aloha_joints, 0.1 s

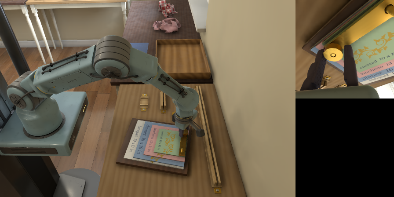R joints 17 58 27 90 -48 48 -128, 630 -1 64, -1 0 -100, -61 -79 1, 32. Torso joints 581. Base. Camera 544 -650 819, -6 75 -65, 100 4 -4
[0.292, 1.005, 0.469, 1.576, -0.840, 0.840, -2.241, 0.44, 0.581, 0.000, 0.000, 0.000]

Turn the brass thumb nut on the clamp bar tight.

[0.292, 1.005, 0.470, 1.576, -0.844, 0.841, -2.250, 0.00, 0.581, 0.000, 0.000, 0.000]
